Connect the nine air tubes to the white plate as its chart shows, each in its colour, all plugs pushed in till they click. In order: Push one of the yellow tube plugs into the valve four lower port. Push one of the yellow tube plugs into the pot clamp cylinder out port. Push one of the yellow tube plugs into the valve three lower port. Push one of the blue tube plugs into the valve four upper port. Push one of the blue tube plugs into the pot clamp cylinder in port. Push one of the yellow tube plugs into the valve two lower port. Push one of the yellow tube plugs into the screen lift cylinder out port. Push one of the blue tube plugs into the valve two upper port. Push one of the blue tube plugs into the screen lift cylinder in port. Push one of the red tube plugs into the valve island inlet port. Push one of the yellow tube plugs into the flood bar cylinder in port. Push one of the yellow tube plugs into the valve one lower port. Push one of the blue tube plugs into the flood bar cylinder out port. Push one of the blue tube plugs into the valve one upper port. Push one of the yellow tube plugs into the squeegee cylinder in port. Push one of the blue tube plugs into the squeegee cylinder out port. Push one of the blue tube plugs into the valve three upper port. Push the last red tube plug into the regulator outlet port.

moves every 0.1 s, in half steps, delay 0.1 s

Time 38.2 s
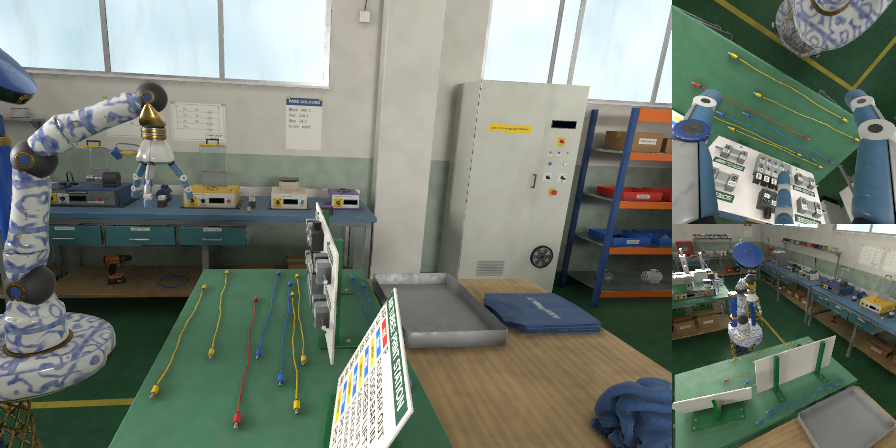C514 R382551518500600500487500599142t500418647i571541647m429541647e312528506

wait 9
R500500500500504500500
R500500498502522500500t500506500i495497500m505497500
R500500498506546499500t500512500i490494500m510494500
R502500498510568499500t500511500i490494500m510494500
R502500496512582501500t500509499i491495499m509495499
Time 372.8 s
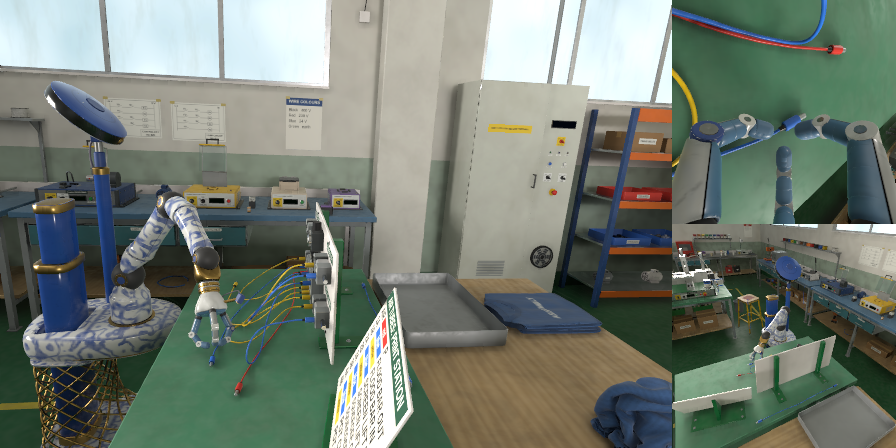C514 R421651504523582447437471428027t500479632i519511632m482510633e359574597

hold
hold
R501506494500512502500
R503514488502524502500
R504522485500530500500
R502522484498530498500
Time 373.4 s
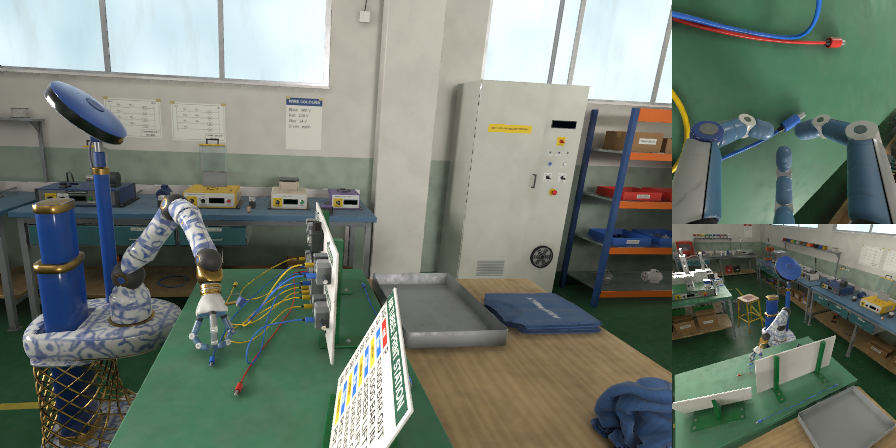C514 R421653502518582446431471433027t500479632i519511632m482510633e363577598

R503522490498522500500t500502499i497498498m503498498
R499522494500510500500t500501500i499499500m501500500
R500512498500504500500t500502499i498499499m503499499
Rt500502500i497499499m503498499
R498508498t500500501i500500501m499500501
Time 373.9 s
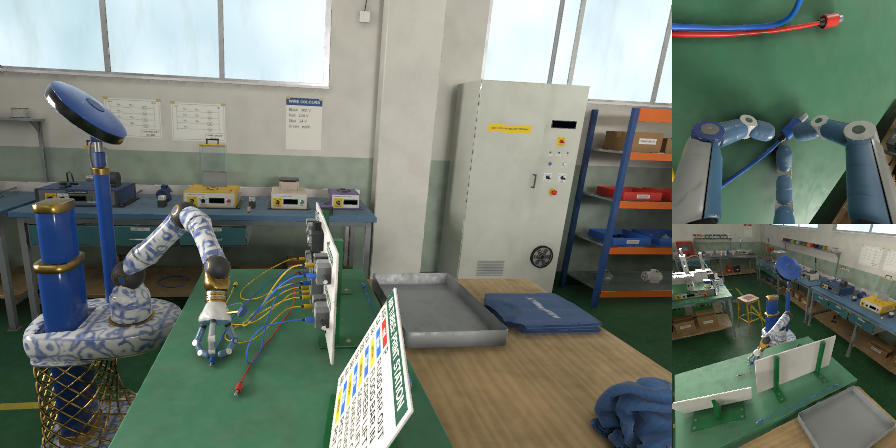C514 R422658500510582444421472445023t500480631i517510632m484510632e370583599

Rt500499502
Rt500501502i499499502m500499502
Rt500504501i496498501m503498501
Rt500505500
Rt500505500i495497500m504497500
Rt500504500i499499499m504497500
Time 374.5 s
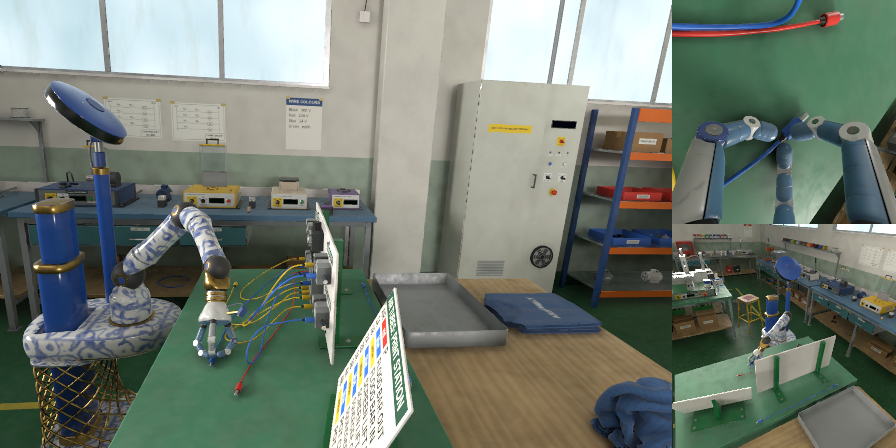C514 R422658500510582444421472445016t500484632i514508633m487508633e370583598

Rt500504501m504497500
Rt500504500m505497500
Rt500504500i500501500m500500499
Rt500501500m501499499
Rt500503498i495498498m504497497
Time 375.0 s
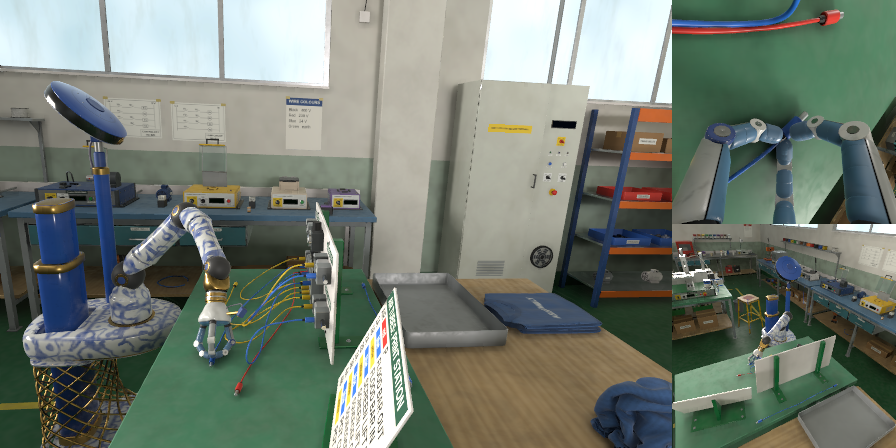C514 R421658500509582443421471446009t500490633i515508632m491506633e370583599

Ri494497497m506496496
hold
Rt500503498
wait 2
R500482498502496500500
R502458504502490502500
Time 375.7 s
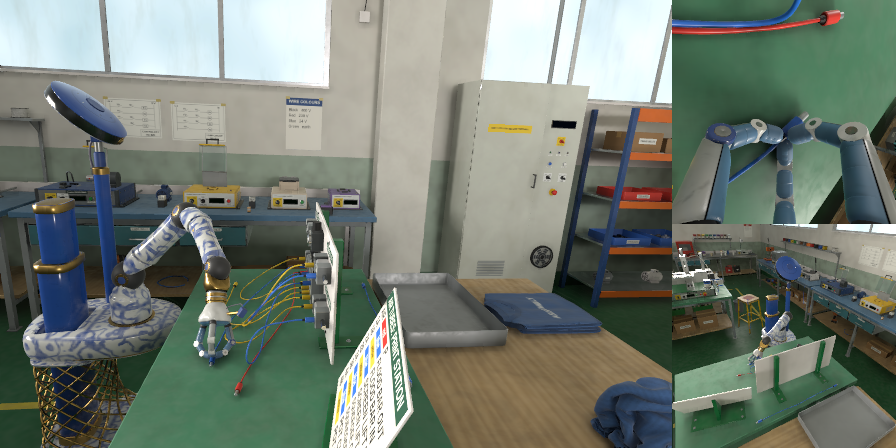C514 R421658500509582443421471446007t500490633i512507630m491506633e370583599

R507434529506474503500t500503498m505496497
R517426558513458505500i499499500
R524436586512452503500
R530450605510450501500
R534460617510450499500
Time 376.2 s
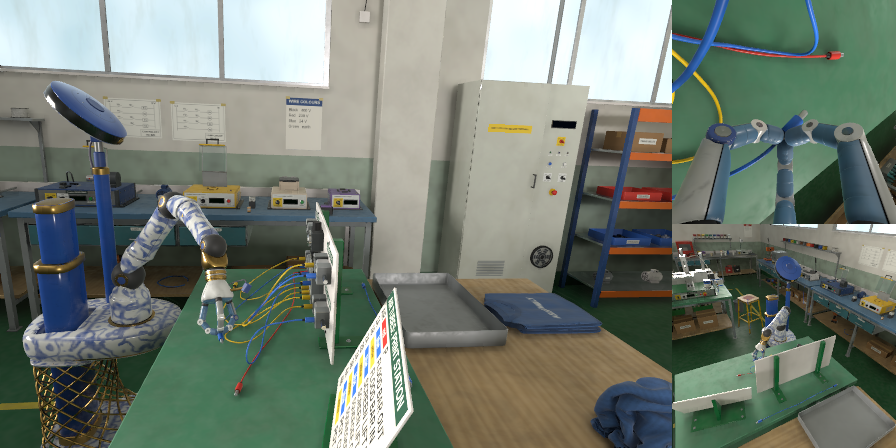C514 R425643511521586453439474425004t500490633i509505629m492506633e357573599

R534462617508450499500
R535464615506450497500
R536464619503448494500i500500501m504496497
R536462617501450492500
R534462617501450490500
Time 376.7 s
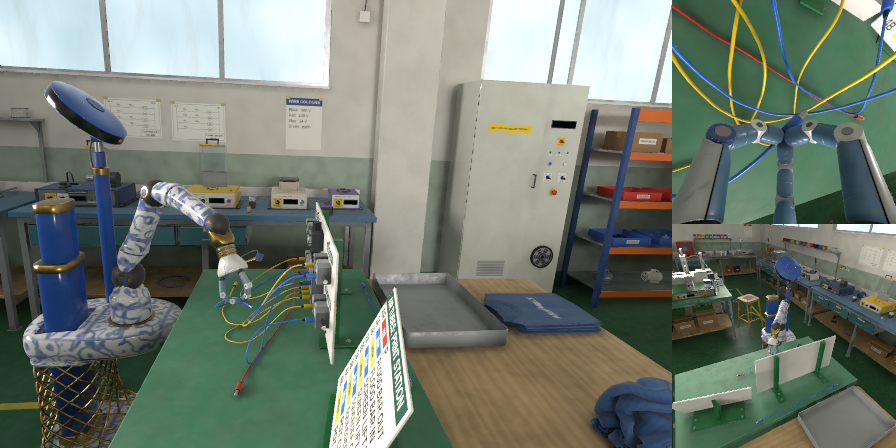C514 R435633542541587471478479405004t500490633i509505629m492506633e341564603

R536464617499450488500
R535466615496452486500
R543470610494454485500
R550476597492456485500
R563488573492462485500
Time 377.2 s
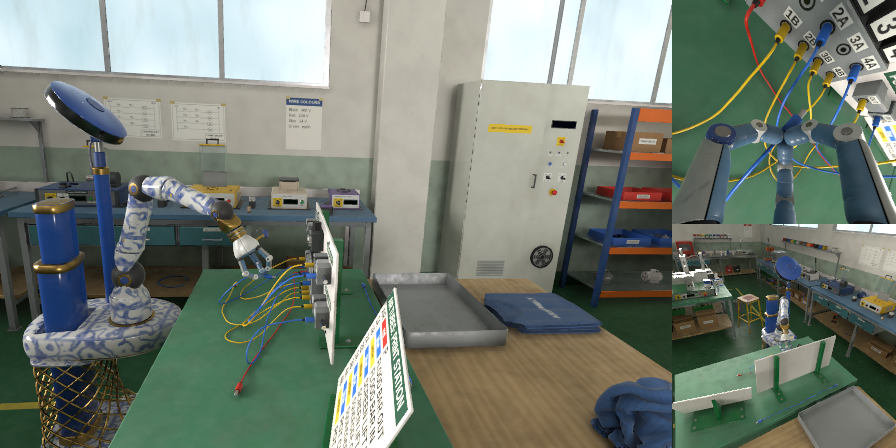C514 R445623573559580490518475405004t500490633i509505630m492506633e331561605

R574502548494468485500
R569510526494476487500
R554510512497484490500
R535506504497490494500
R520504500
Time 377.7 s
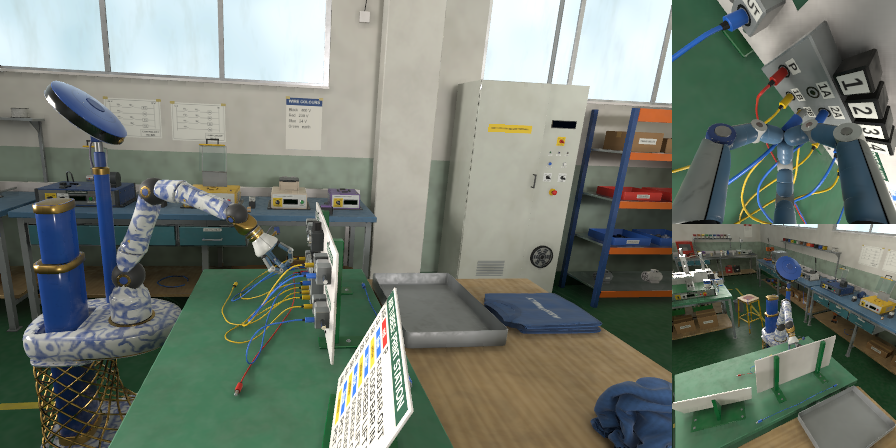C514 R461623586568573502539466414003t500490633i509505630m492506633e341564605

R508502499500498498500i501501501
R504500500m503497497
R502500500502500498500
Rt500503499
hold
